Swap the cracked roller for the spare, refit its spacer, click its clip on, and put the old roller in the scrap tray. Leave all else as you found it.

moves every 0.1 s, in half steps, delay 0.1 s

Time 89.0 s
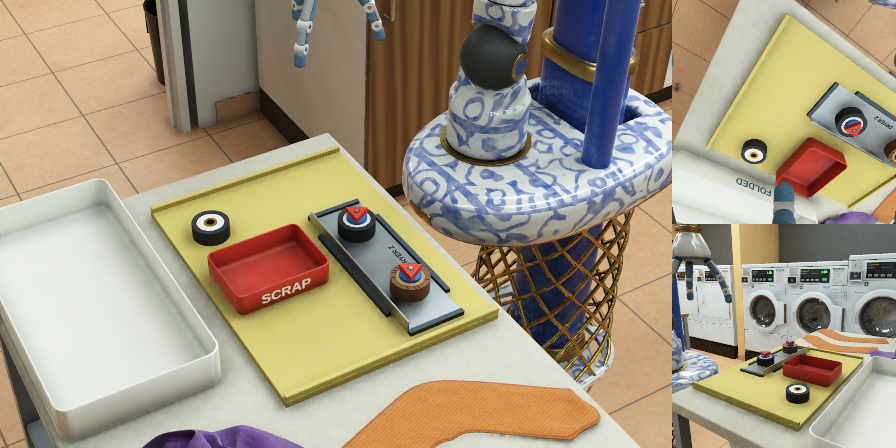C540 R496719629499600499555500416142t500418647i571541647m429541647e569660665

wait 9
R501500498
R507506480500504500500t500506500i495497500m505497500
R515514457500508500500t500512500i490494500m510494500
R524522436500512500500t500511500i490494500m510494500
R530528419500514500500t500509499i491495499m509495499
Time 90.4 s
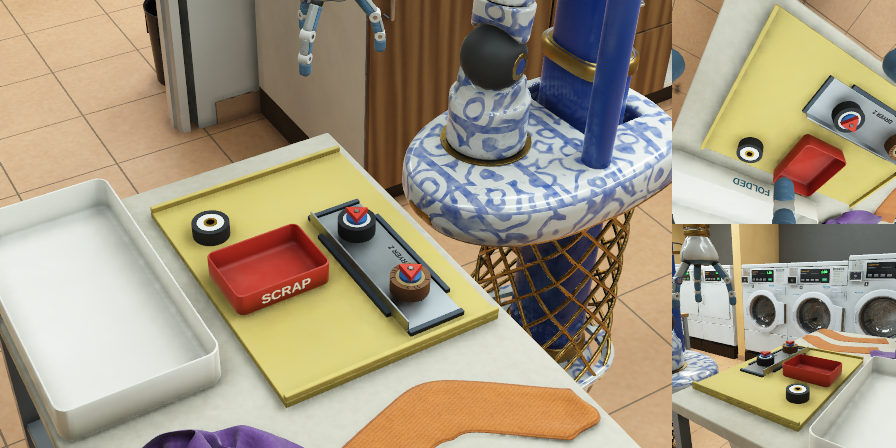C540 R498721622499600499551500414129t500427647i563536647m437536647e569660664

R534530410500514500500t500506500i491495500m509495500
R534528410500514500500t500505500i490495500m510495500
R534530410498516501500t500506500i490494500m510494500
R534530410498518501500t500507500i490494500m510494500
R534530410498518501500t500508500i490494500m510494500
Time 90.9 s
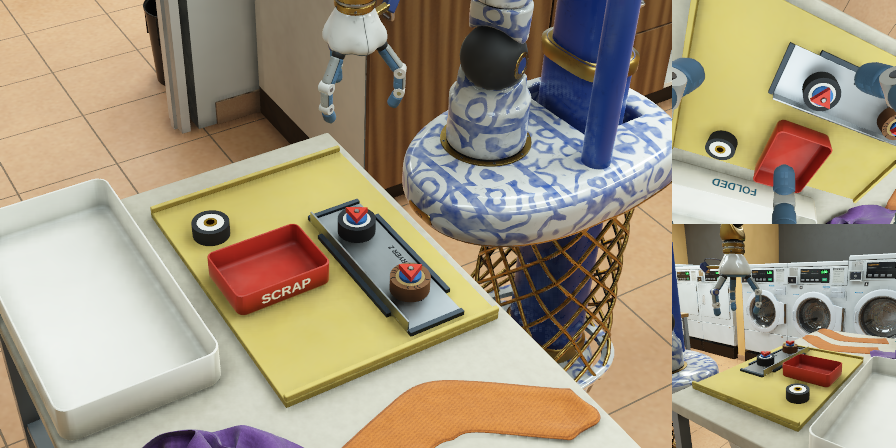C540 R508729598499600500538500408100t500438647i548528647m451528647e565660657

R534530410498518499500t500508500i490494498m510494498
R534532410498520499500t500508500i490494494m510494494
R532532411498520501500t500508500i490494490m510494490
R533536413498518501500t500508500i489494488m511494488
R533540413498516501500t500511495i490494492m510494492
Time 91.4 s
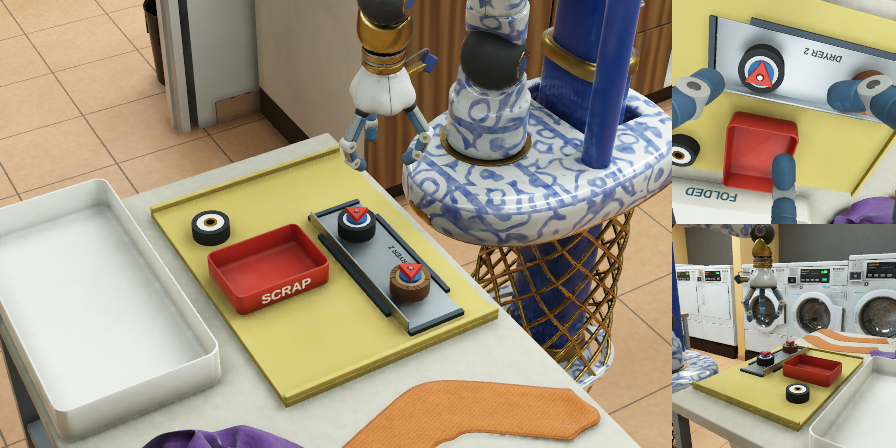C540 R517738573500600500521500402066t500451647i532518639m468518639e559661643

R533544415498516501500t500512491i495497496m505497496
R530546418498516501500t500512488
R526542427498516501500t500512490i497498499m503498499
R523538438498514499500t500509495
R515528457498512499500t500505500i496498498m504498498
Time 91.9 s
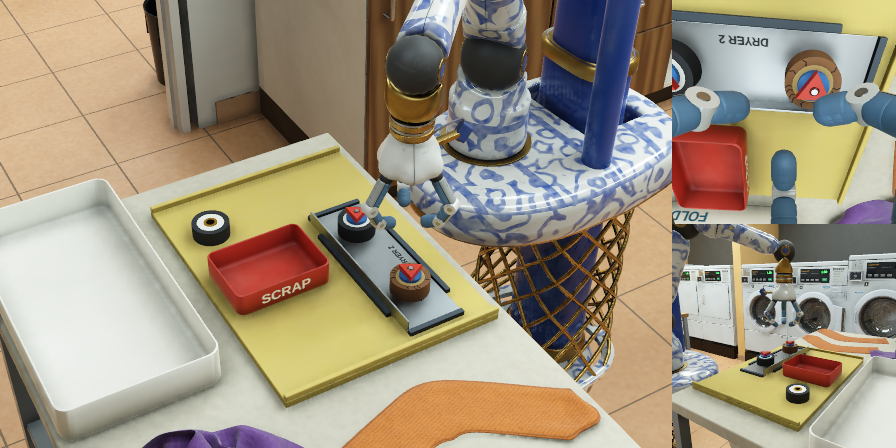C540 R526750551500600501505501400041t500470633i524514633m476514633e554666626

R507518473498510501500t500506499i485491491m515491491
R503508489t500496500i500500501m500500501
R501502496t500500499
Ri507504504m493504504
hold
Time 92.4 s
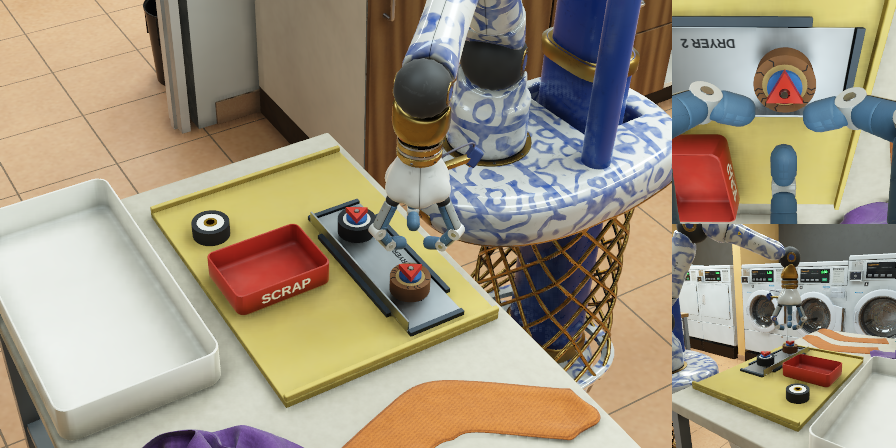C540 R528754546500600500500500400034t500472633i520512632m480512632e553668620

hold
Rt500501500
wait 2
R498528499
R495554497
R496556499502500499500
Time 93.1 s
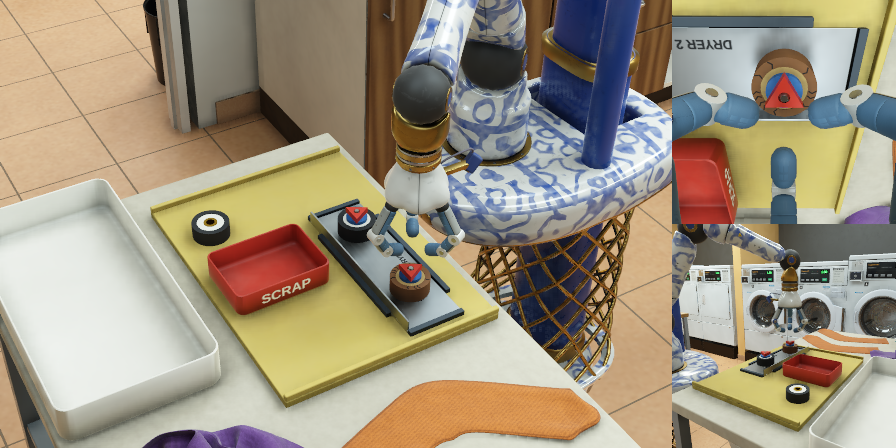C540 R527758546500600500500500400035t500474633i522513633m478513633e553669619

R498542501
R501530502
R500522500
hold
R500502500
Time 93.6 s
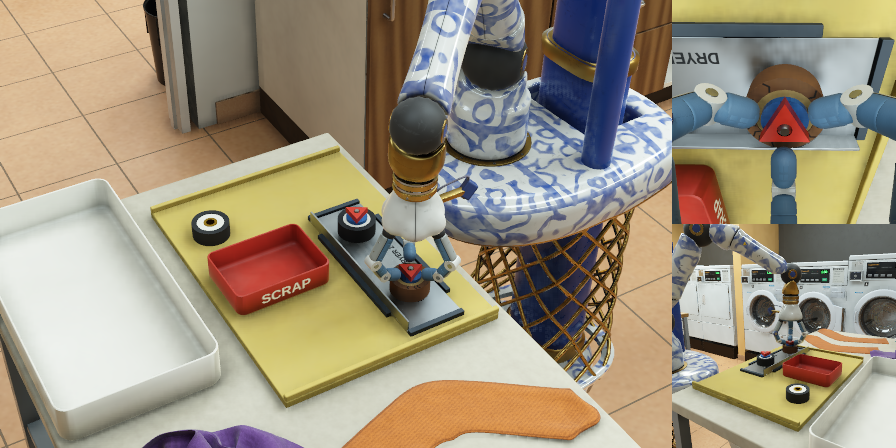C540 R527767545500600501500501400035t500474633i522513633m478513633e551671615

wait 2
Rt500505500i496498500m504498500
hold
Rt500504500i496498500m504498500
Rt500503500i496498500m504498500
Rt500503500i496498500m504498500
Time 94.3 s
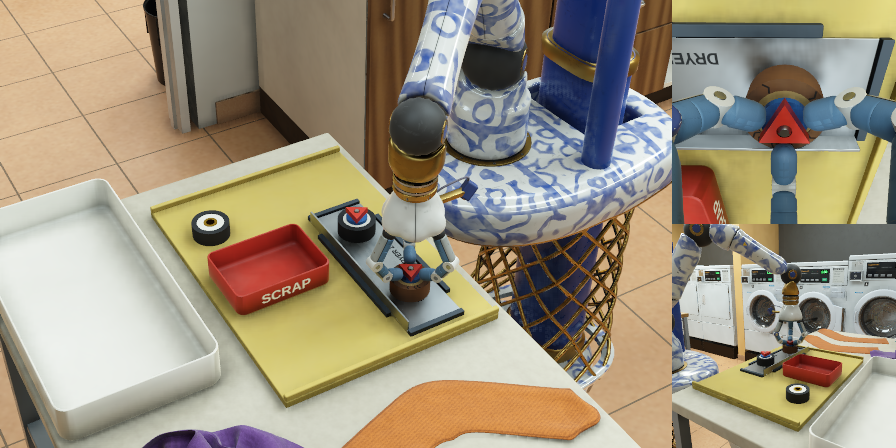C540 R527767545500600500500500400027t500479633i519511633m481511633e551671615

Rt500503500i496497500m504498500
Rt500504500i496497500m504497500
Rt500504500i496497500m504497500
Rt500504500i499500500m502499500
Rt500504497i493497495m507497495
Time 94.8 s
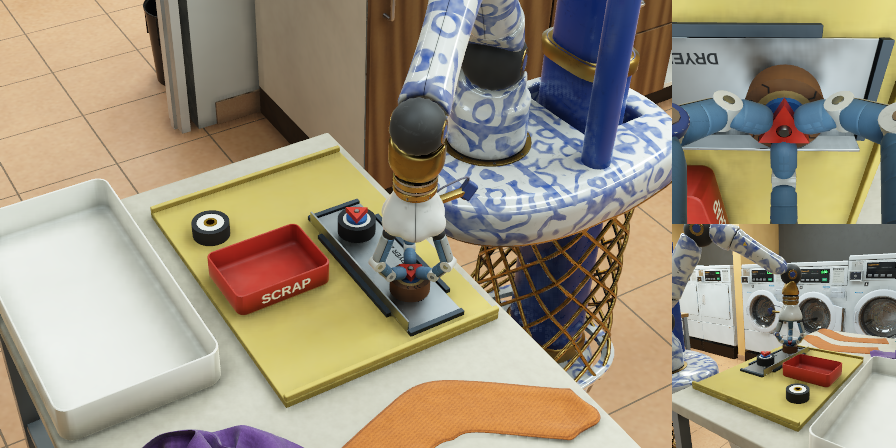C540 R527767545500600500500500400015t500485633i514508633m486508633e551671615

Rt500513489i481489483m519489483
Rt500521482i472484470m528484470
Rt500523480i470483466m529483466
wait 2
R503498497
R504496493
R504494493
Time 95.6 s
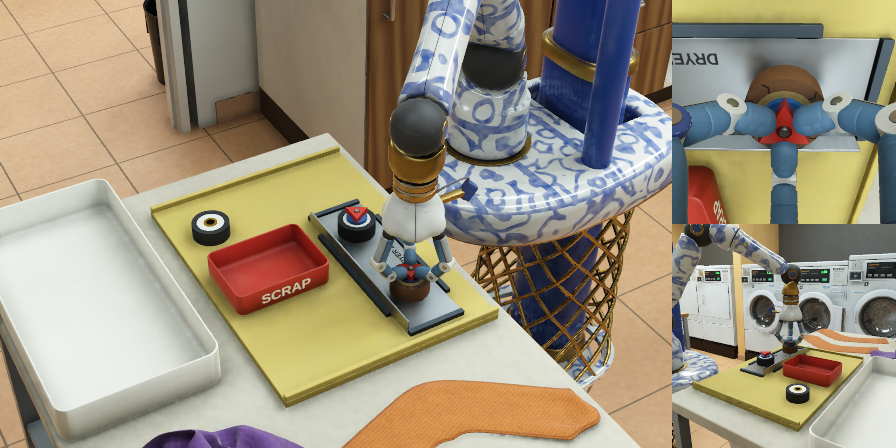C540 R527767545500600501500501400013t500486632i513507632m487507632e551671615

R505492495
R503488495
R503488495
hold
hold
R503496497
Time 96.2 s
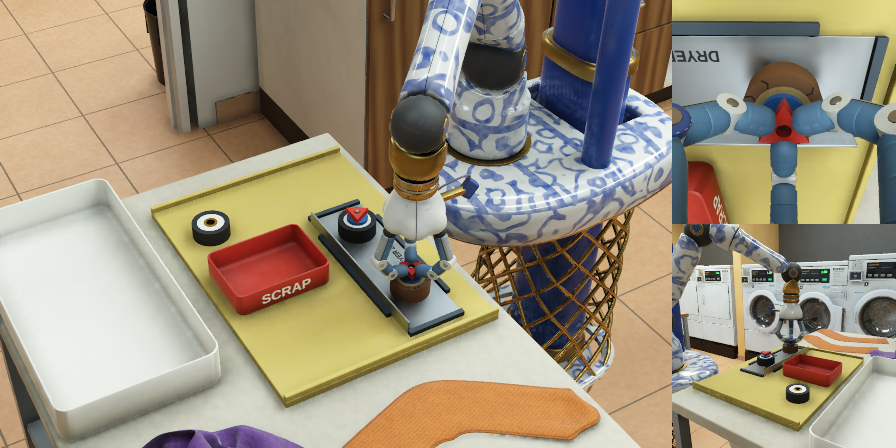C540 R527766545500600501500501400013t500486632i513507633m487507632e551671615

R502490499
R500478500
R495466514
R488460534
R478466566
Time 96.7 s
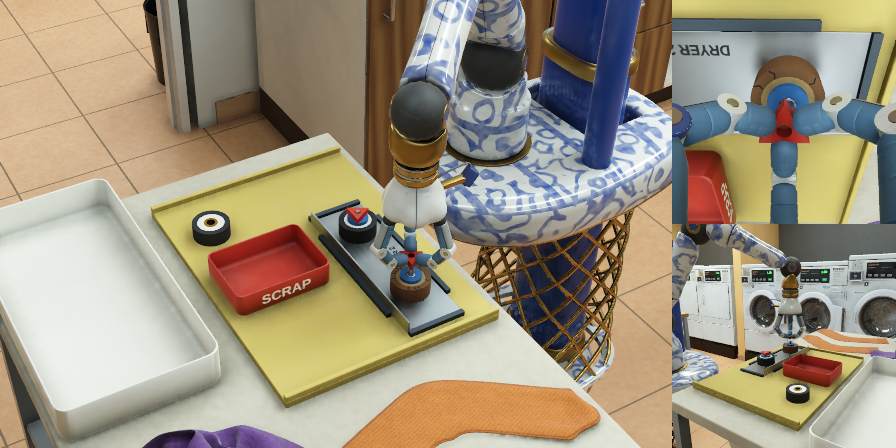C540 R527761547500600500500500400013t500486632i513507633m487507632e552670617

R468482598
R461494618
R460500622
R460500622
R459498625
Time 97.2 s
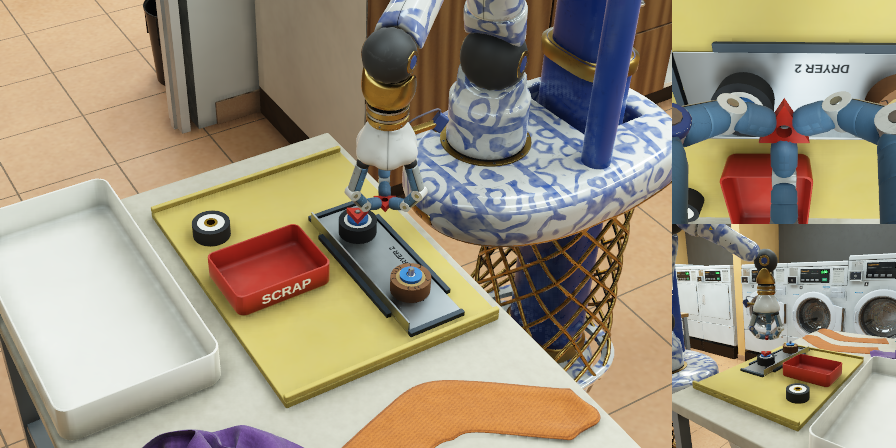C540 R517757575500600500500500400013t500486632i513507633m487507632e556662637

R459500625
R460502622502500499500
R465518609
R474548580502500499500
R484570548
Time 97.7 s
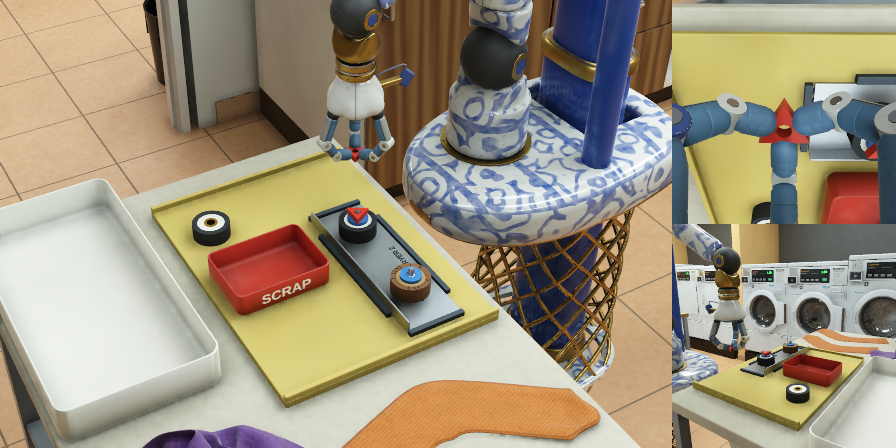C540 R507760607500600499500499400013t500486632i513507633m487507632e562660653

R493572519
R499562504
R502548499
R500528500
R500510500
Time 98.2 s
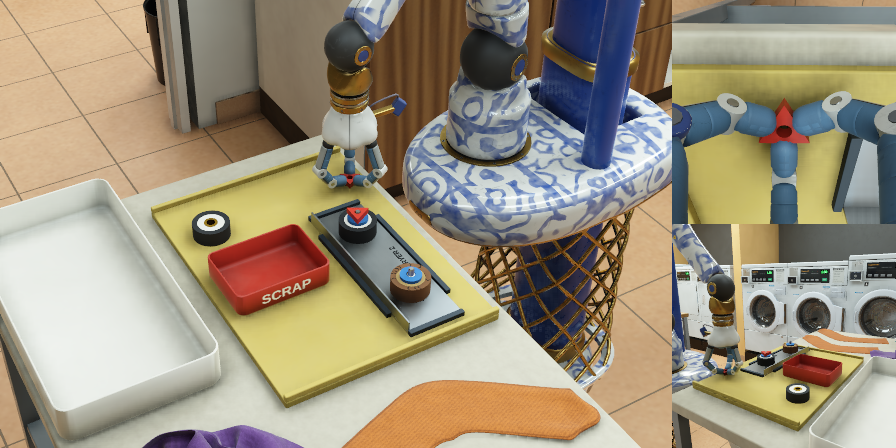C540 R505777611500600500500500400013t500486632i513507633m487507632e556661646

hold
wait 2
R500500500t500513491i482489485m518489485
R500502500t500499500i499500500m501500500
Ri501500500m499500500
R498494501t500498500i501501500m499501500
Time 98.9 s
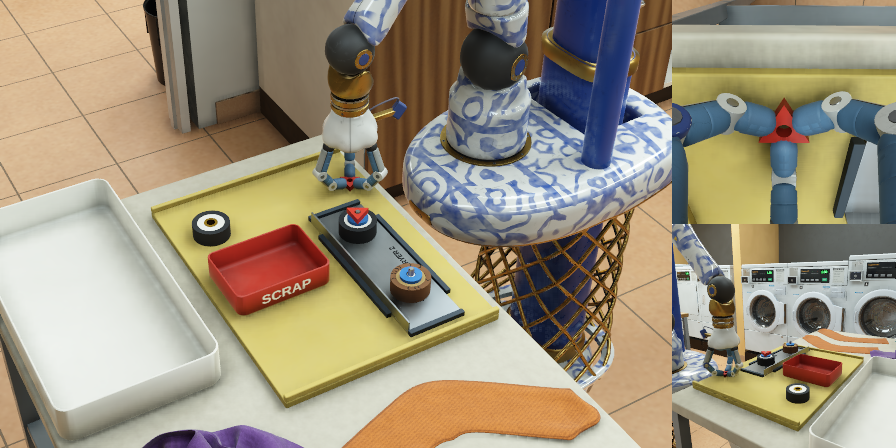C540 R505778611500600500500500400013t500485632i513507633m487507633e555661645

R498474501t500498500i501501500m498501500
R500452500t500497500i502501500m498501500
R500434500t500492499i507504499m493504499
R501426498500502500500t500488500i511507500m489506500
R506424482500512500500t500486503i514508504m486508504
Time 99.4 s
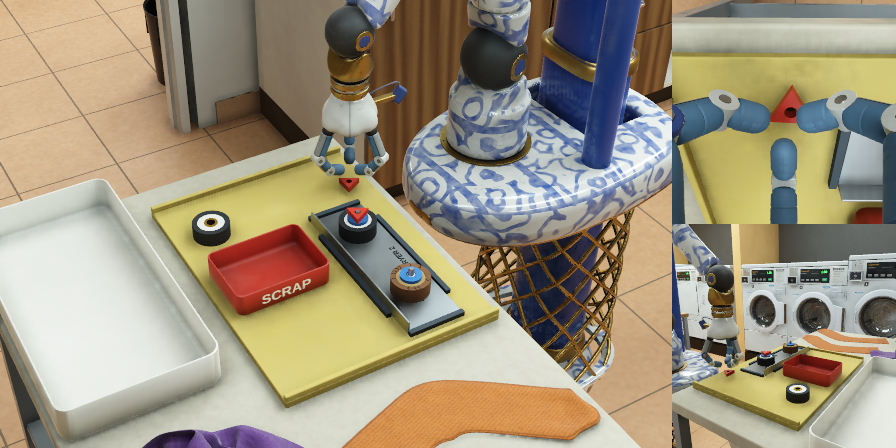C540 R505768611500600500500500400023t500480632i517509633m483509633e560660651

R512430460502522499500t500487508i515509510m485509510
R523456423502530499500t500485514i514508513m486508513
R532486396500538500500t500489510
R539500382500544500500
R540502380500546500500
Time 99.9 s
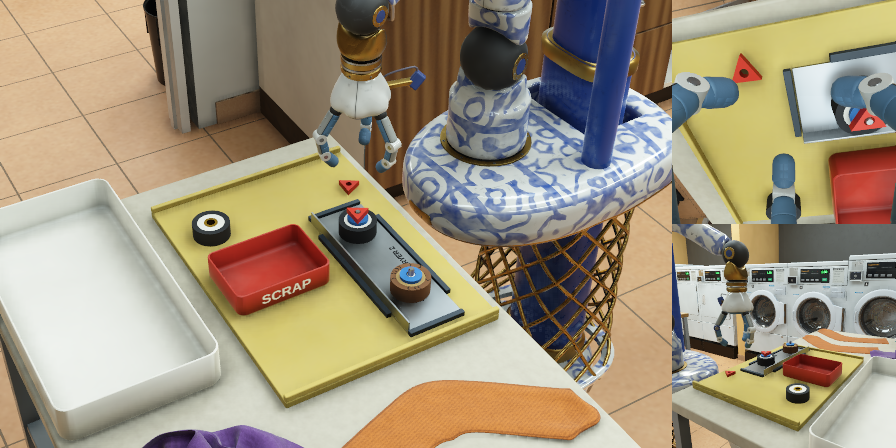C540 R510754596499600501477501403070t500457645i538522646m462522646e561660650

R538502380498546501500
R539502382498548501500
R538502386498548499500e486520425
R535502391498546501500
R530502409498544501500
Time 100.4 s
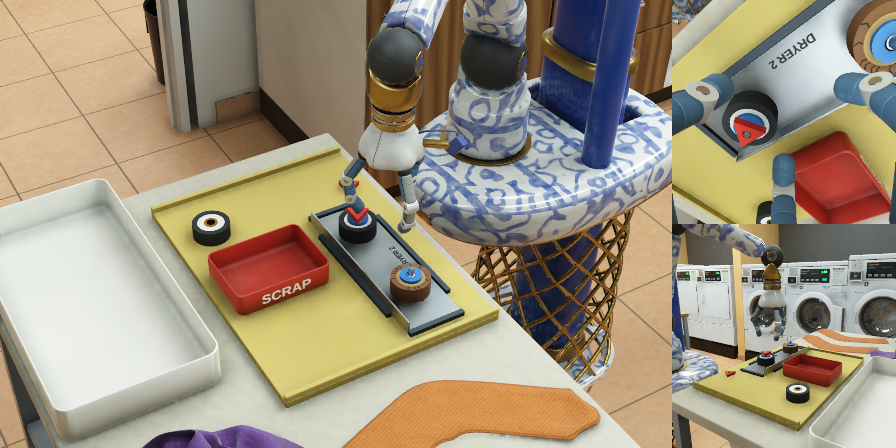C540 R521754564500600501437501422073t500456646i539522647m461522647e554664631

R524502427496540501500
R518502450496534501500
R510502468498528501500
R504500484498516501500
hold
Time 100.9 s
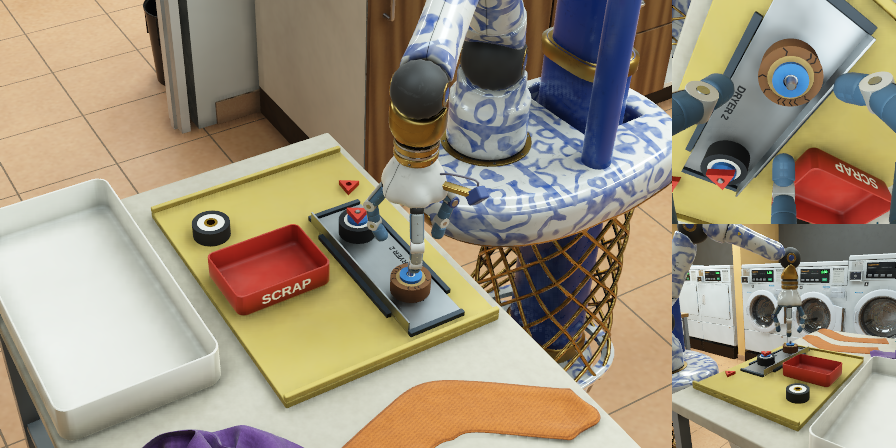C540 R527754546500600501414500448073t500456646i539522647m461522647e554669619

hold
hold
hold
R500516500
R500532500
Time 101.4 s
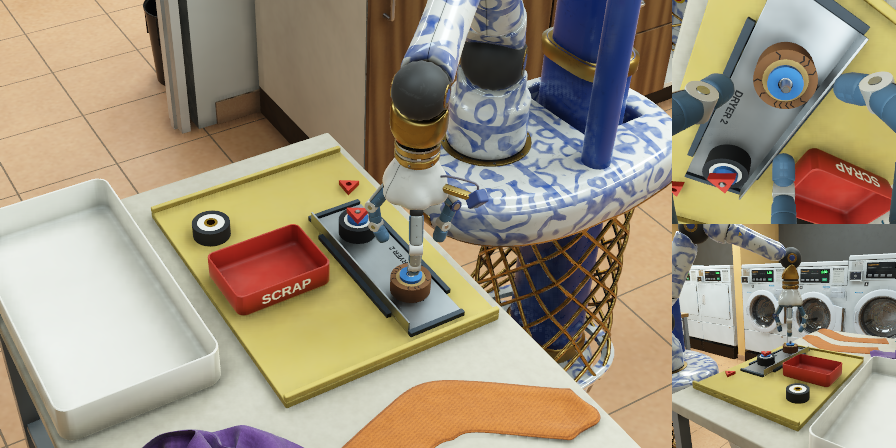C540 R527755545500600500413500450073t500456646i539522647m461522647e554669618

R502544499
R502550499
R500548500
R500540500
R500528500
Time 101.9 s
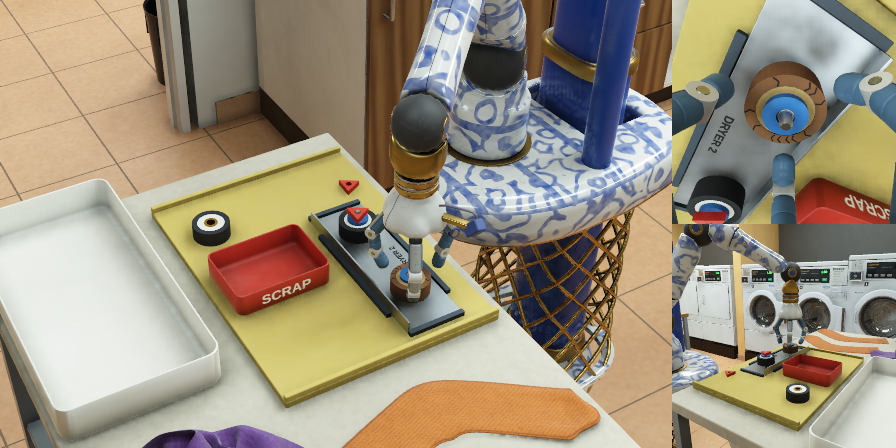C540 R527768545500600500413500450073t500456646i539522647m461522647e553671614

R501522502
hold
R500502500
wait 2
Rt500506494i495497493m505497493
Rt500510490i490494487m510495487
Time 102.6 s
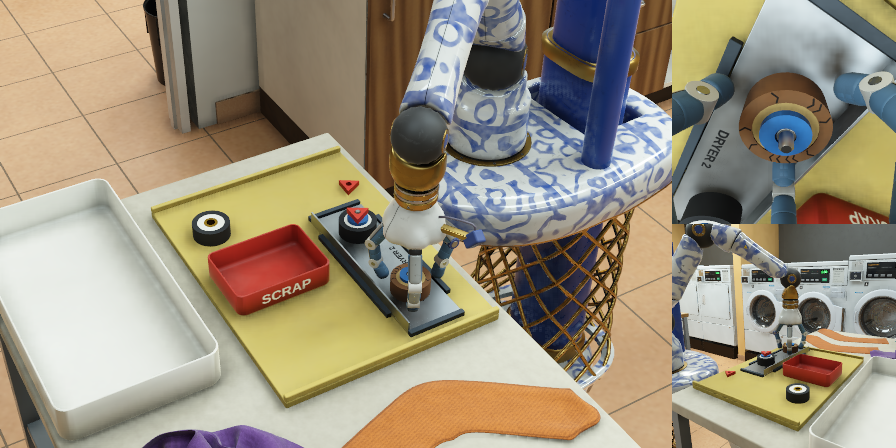C540 R527771545500600500413500450073t500456646i539522647m461522647e552672613

Rt500512488i490494487m510494487
Rt500508495i499499500m501499500
Rt500503502i495497503m504498503
Rt500506502i488493500m511494500
Rt500508500i484490495m516491496
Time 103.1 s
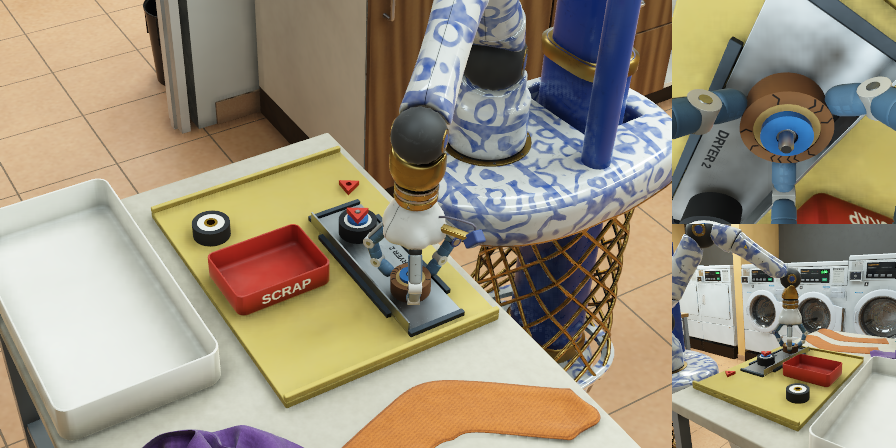C540 R527771545500600500413500450054t500466638i531518640m470518639e552672613

Rt500509497
Ri485492494m514494495
hold
hold
R500482500
R500464500
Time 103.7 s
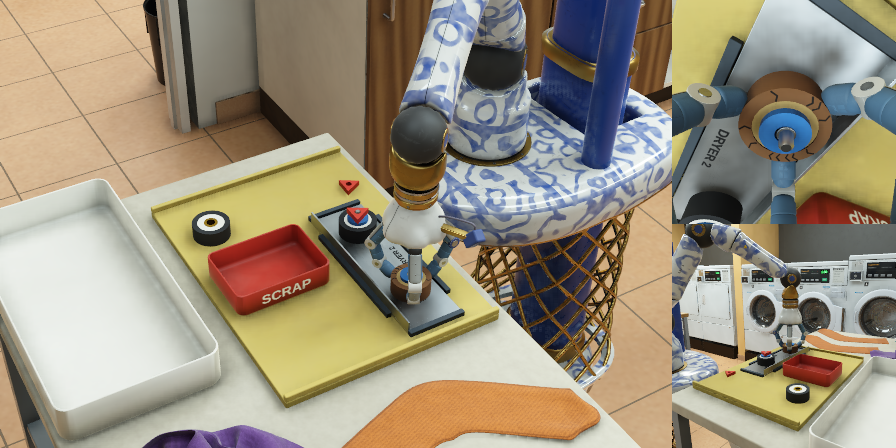C540 R527770545500600500413500450052t500466639i530517640m471516639e553671614

R500448500
R493442498
R468444482
R440454462
R413476447
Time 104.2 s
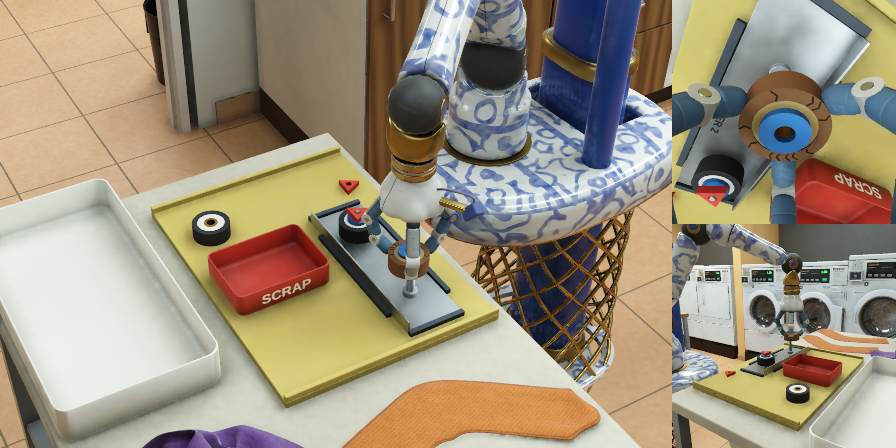C540 R523756542500600500413500450052t500466639i530517640m471516639e551672614

R401498438
R408526442500500500500
R427548453
R458564474
R485572492
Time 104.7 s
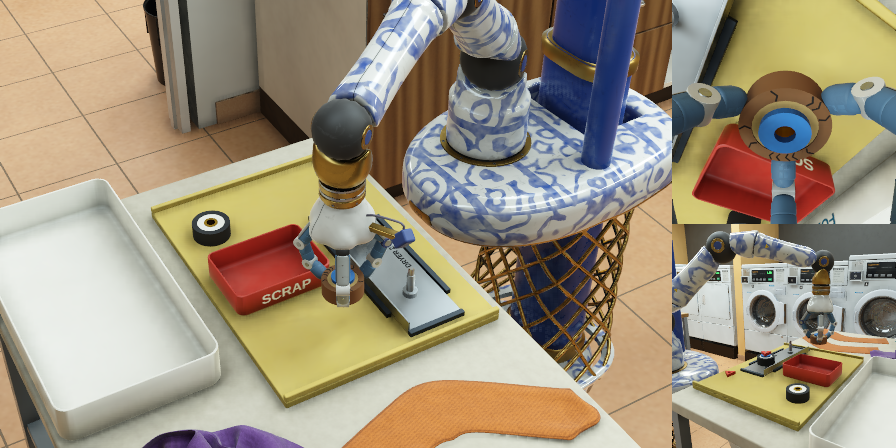C540 R500761528500600501413501450052t500466639i530517640m471516639e538688598

R502558499498500501500
R502536501
R501522502
R501516502
R502508499
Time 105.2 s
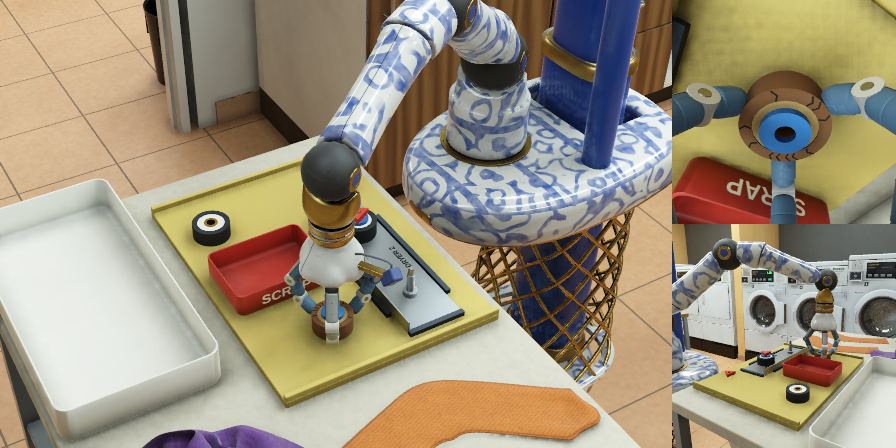C540 R499773528500600500413500450052t500466639i530517640m471516639e537690597

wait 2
R500504500t500505499i492496498m508497498
Rt500500501i499500500m501500500
Rt500499501i501500501m499500501
R502502499t500499502i501501503m499501503
R502490499t500499502i501501504m499501504
R500476500t500499503i502501504m499501504
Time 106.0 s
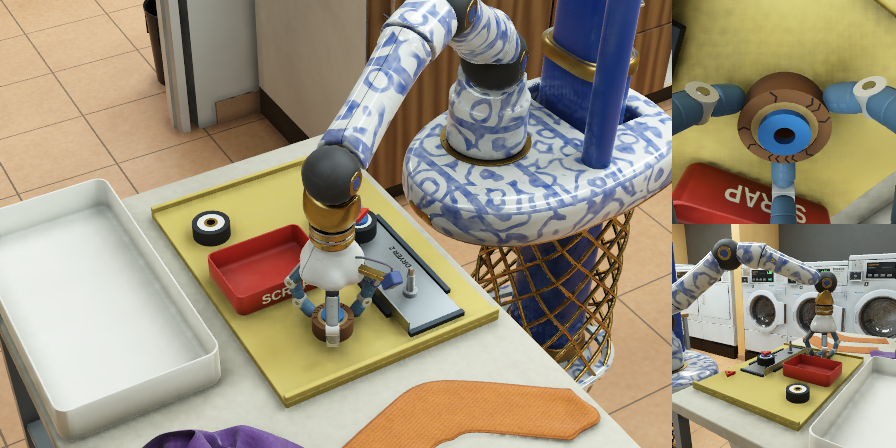C540 R499774528500600500413500450056t500464641i532518641m469517641e537690597

R498464501t500495505i504502504m495503505
R497456503t500493504i504503503m495503503
R485442514i503502501
R469434533i502501500m498501500
R446456560m498501500
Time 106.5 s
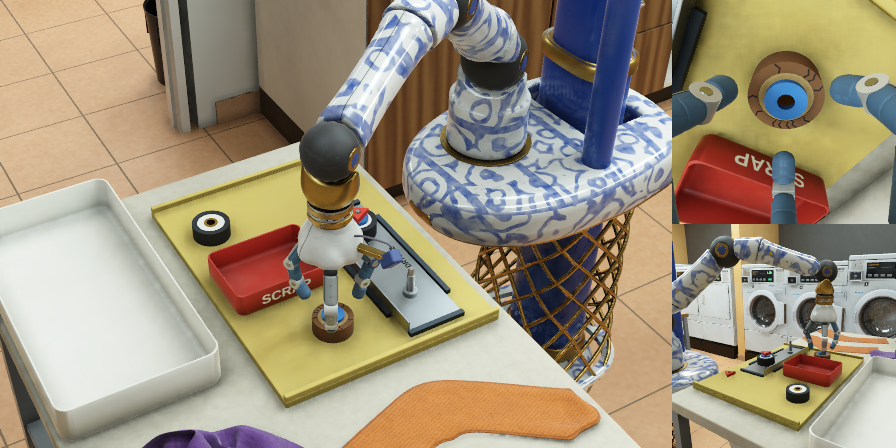C540 R498763529500600500413500450068t500457647i537521646m464521647e537687599

R427486582t500499500i501501500
R418498590
R417500593
R417500591
R417500591502500499500
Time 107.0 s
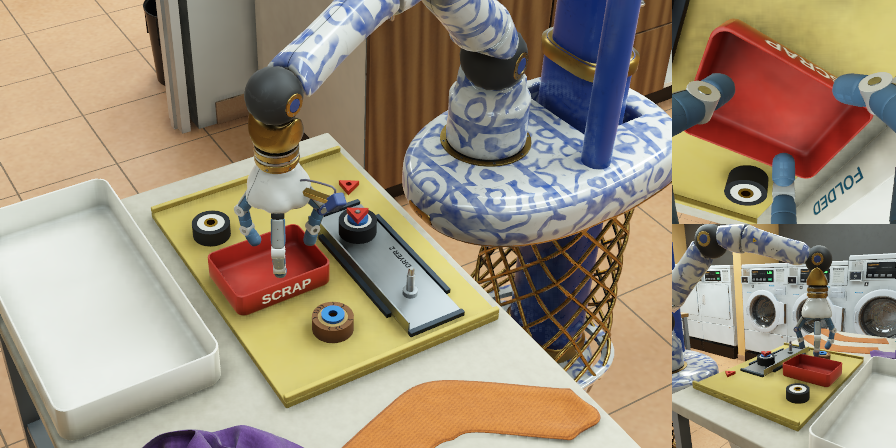C540 R477758553500600500413500450072t500456647i538522646m462522647e530680613

R422500587
R427500582
R438498568500500500500
R450500555
R467500538
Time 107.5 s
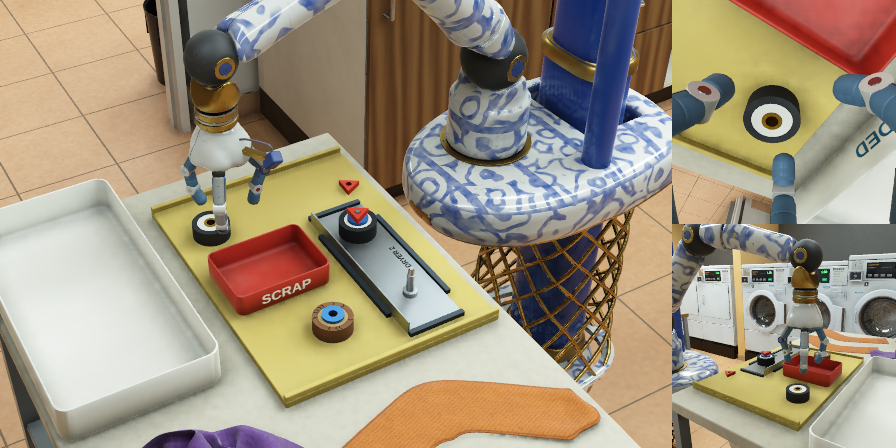C540 R457758574501600500414501450072t500456647i538522646m462522647e522681620

R478500525
R489500511
hold
hold
hold
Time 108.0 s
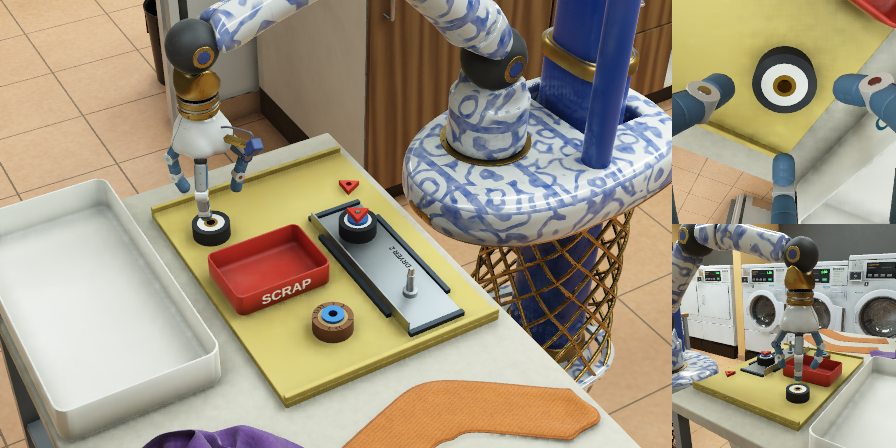C540 R453758579501600500414501450072t500456647i538522646m462522647e520681621

hold
R501514502
R499530502
R498542501
R500548500
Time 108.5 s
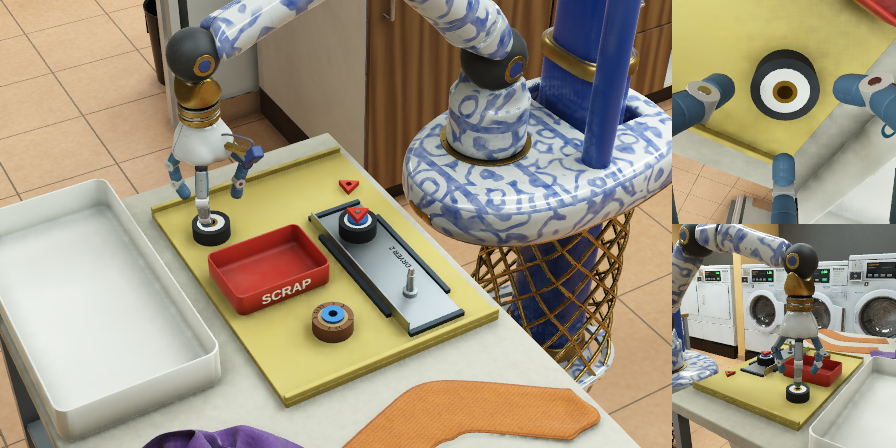C540 R452764579501600500413501450072t500456647i538522646m462522647e519682621

R500546500
R501540502
R501530502
R502520499
R502510499
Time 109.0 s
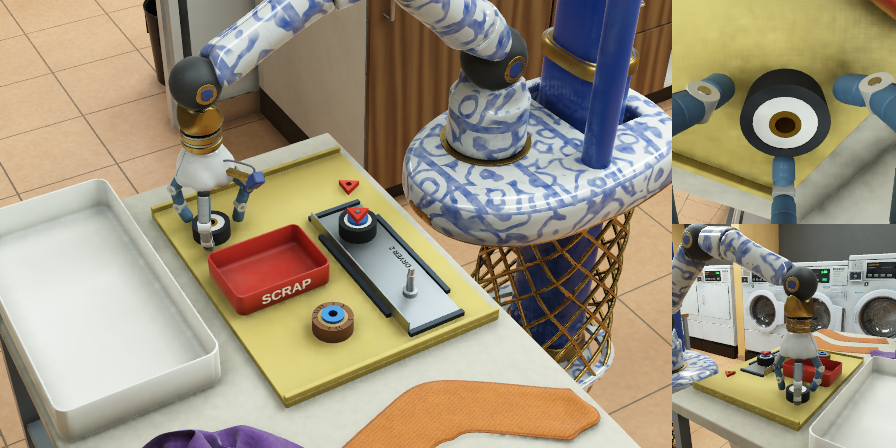C540 R453773579501600500413501450072t500456647i538522646m462522647e518684619

R500504500
hold
hold
Rt500503497i498498497m502499497
Rt500507492i493496490m507496490
Rt500510489i490494487m510494487
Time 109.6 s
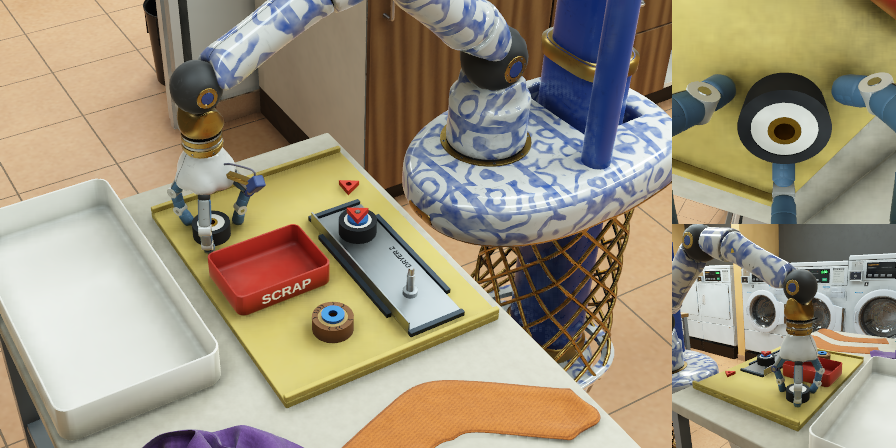C540 R453774579500600500413500450064t500460643i534520643m465520643e518684619

Rt500510490i494497494m506497494
Rt500506499i498499502m502499502
Rt500505502i492495501m508496501
Rt500508501i485490496m515491496
Rt500509499
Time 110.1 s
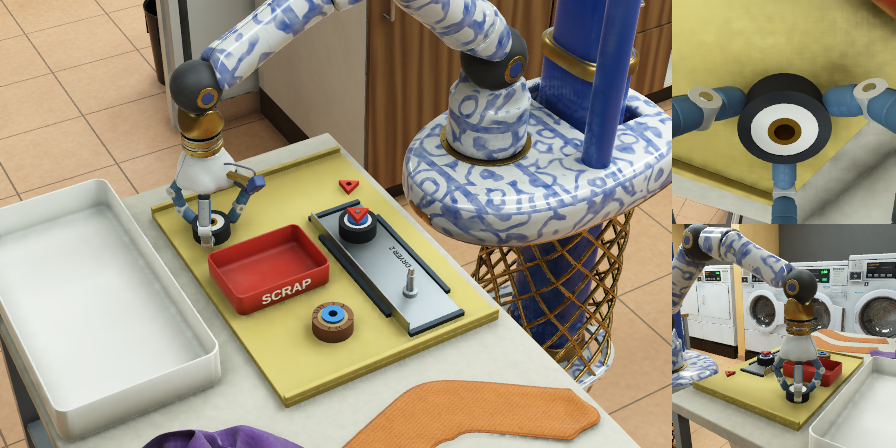C540 R453774579500600500413500450052t500465640i530517639m471517639e518684619

Rt500510497i486492495
Rt500511496i486493495
hold
hold
R500488500
R500474500
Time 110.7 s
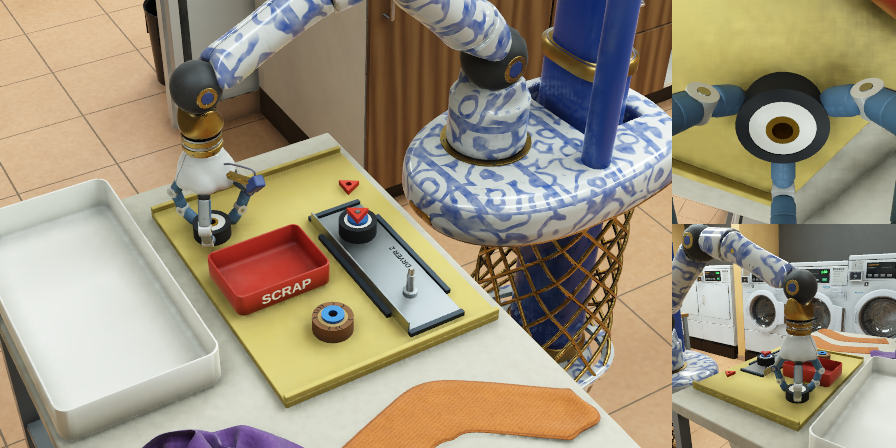C540 R453774579501600500413501450052t500465640i529517639m471516639e518684619

R500462500
R502452499
R511434495
R527424486
R563444471
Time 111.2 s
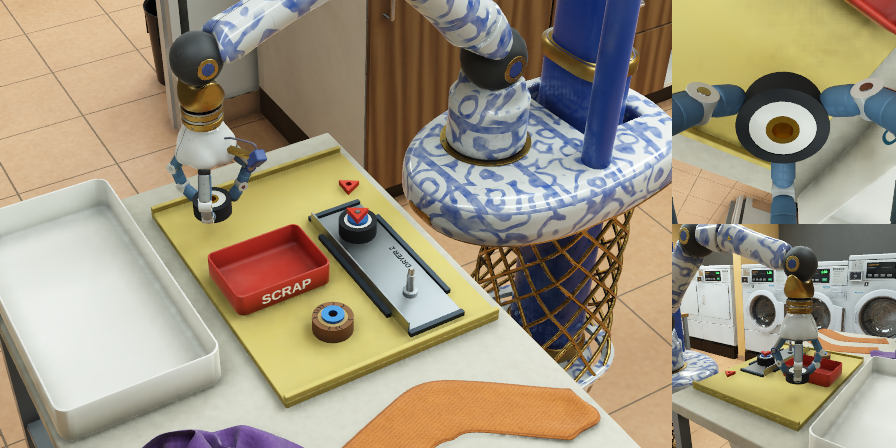C540 R454760578500600500413500450052t500465640i529517639m471516639e520681621

R596476456
R611492450
R612498447
R614500447
R615498449
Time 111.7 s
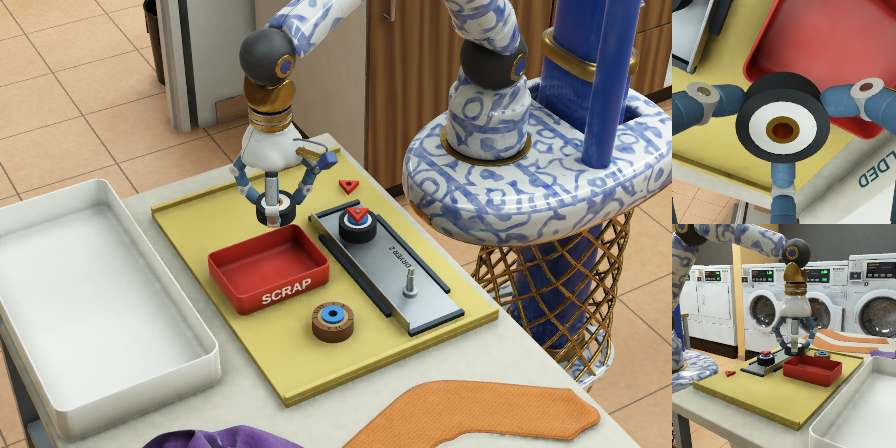C540 R482755566500600500413500450052t500465640i529517639m471516639e535672622

R613498449
R611498450
R609500450
R601498452500500500500
R585498461
